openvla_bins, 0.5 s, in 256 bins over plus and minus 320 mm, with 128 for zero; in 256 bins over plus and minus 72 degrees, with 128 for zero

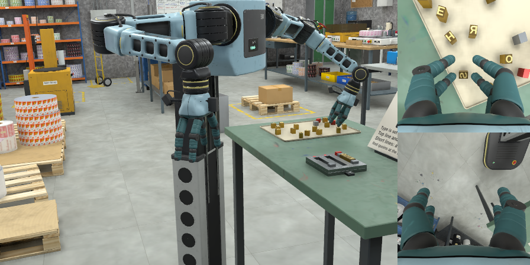R -1 37 1044, 4 97 25, 46 -24 85, 112, tips 19 -66 131, 19 66 131, -19 66 131, -19 -66 131. L 585 -51 1892, -38 87 30, 17 -25 95, 28, tips 19 22 131, 19 -22 131, -19 -22 131, -19 22 131. Base. Camera 1369, -4 -97 -25

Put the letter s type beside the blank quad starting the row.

128 128 128 128 128 128 255 128 128 128 128 128 128 128 128 128 128 128 128 128 133 129 128 128 128 64 128 128 128 128 128 128 128 128 128 128 128 128 128 128 128
